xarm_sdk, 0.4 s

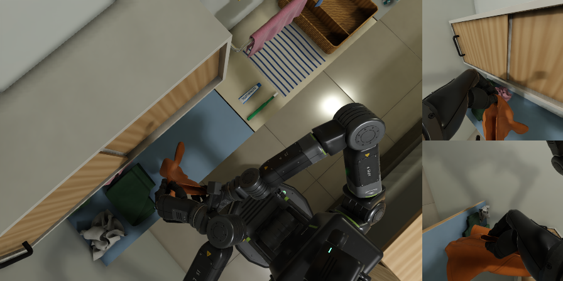R 455 121 247, 67 23 -70, -32 95 0, 0, tips 15 27 123, 20 40 122, 4 41 122, -12 47 121, -28 88 110. L 540 149 423, 55 -19 -81, -57 -80 -20, 0, tips 15 -42 124, 21 -53 126, 4 -46 125, -12 -47 122, -28 -49 110. Base. Camera 476 50 1179, 8 -9 -99, -71 -70 0
right.set_servo_cartesian([454.6, 121.1, 246.6, 179.8, 45.3, -161.2])
right.set_gripper_position(0)
right.move_thumb(14.7, 27.2, 123.2)
right.move_index(20.5, 40.5, 121.9)
right.move_middle(4.5, 40.7, 121.8)
right.move_ring(-12.3, 46.7, 121.1)
right.move_little(-28.1, 87.9, 109.7)
left.set_servo_cartesian([539.9, 149.5, 423.4, -166.0, -33.2, -43.5])
left.set_gripper_position(0)
left.move_thumb(15.4, -42.4, 124.5)
left.move_index(20.6, -53.4, 126.5)
left.move_middle(4.0, -46.5, 125.4)
left.move_ring(-12.4, -47.2, 121.9)
left.move_little(-27.7, -48.6, 109.6)
base.move(0.0, 0.0, 0.0)

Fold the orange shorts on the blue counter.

right.move_thumb(17.4, 45.4, 117.5)
right.move_index(18.8, 31.9, 116.9)
right.move_middle(5.3, 38.8, 120.0)
right.move_ring(-12.4, 47.3, 121.6)
right.move_little(-27.9, 88.7, 109.7)
left.set_servo_cartesian([540.0, 149.4, 423.6, -165.9, -33.2, -43.6])
left.move_thumb(19.3, -74.2, 108.1)
left.move_index(19.0, -31.9, 117.2)
left.move_middle(4.8, -37.6, 120.7)
left.move_ring(-12.4, -47.1, 121.9)
left.move_little(-27.7, -48.5, 109.6)
base.move(-0.1, 0.0, 0.0)
